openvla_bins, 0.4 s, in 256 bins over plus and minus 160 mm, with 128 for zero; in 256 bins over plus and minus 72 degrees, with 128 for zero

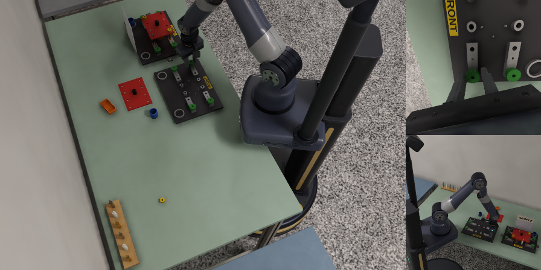R -52 -316 1642, 1 49 87, -79 54 -30, 33. Base. Camera 2134, -1 -50 -87

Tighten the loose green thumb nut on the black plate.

128 128 129 128 128 127 46 128 128 128
